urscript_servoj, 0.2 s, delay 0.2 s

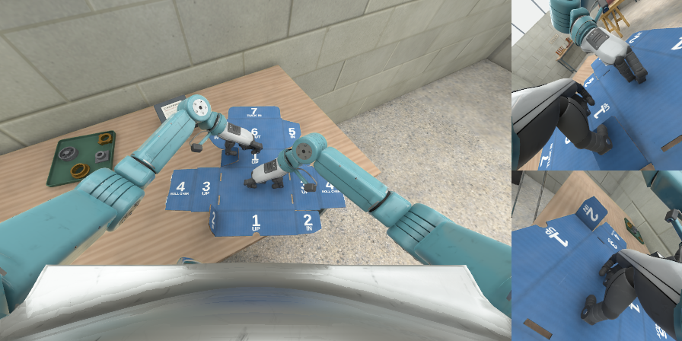R joints 33 19 -49 87 60 -68 -51, 397 -27 -1, 1 1 -100, -1 100 1, 29, tips 16 16 107, 16 78 108, 6 43 74. L joints 45 10 -38 62 68 -72 -67, 502 38 34, 0 -9 -100, -2 100 -9, 29, tips 15 -16 107, 16 -77 107, 6 -43 74. Torso joints 356. Base. Head 0 60. Camera 117 0 595, 50 0 -87, 0 -100 0
servoj([0.5691, 0.3273, -0.8563, 1.5262, 1.0558, -1.1786, -0.8976]) # right
rq_move(177) # right
set_thumb([0.016, 0.016, 0.107]) # right
set_index([0.016, 0.078, 0.108]) # right
set_middle([0.006, 0.043, 0.074]) # right
servoj([0.7822, 0.1769, -0.6704, 1.0907, 1.1937, -1.2545, -1.1722]) # left
rq_move(178) # left
set_thumb([0.015, -0.016, 0.107]) # left
set_index([0.016, -0.077, 0.107]) # left
set_middle([0.006, -0.043, 0.074]) # left
set_torso([0.356])
set_base([0.000, 0.000, 0.0000])
set_head([0.0009, 1.0478])

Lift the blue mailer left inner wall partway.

servoj([0.5604, 0.3217, -0.8621, 1.4957, 1.0540, -1.1646, -0.9151]) # right
rq_move(169) # right
set_thumb([0.017, 0.015, 0.107]) # right
set_index([0.015, 0.081, 0.110]) # right
servoj([0.7627, 0.3061, -0.6234, 1.3613, 1.2326, -1.3845, -1.0251]) # left
rq_move(177) # left
set_thumb([0.016, -0.016, 0.107]) # left
set_base([0.000, 0.000, -0.0003])
set_head([-0.0016, 1.0479])
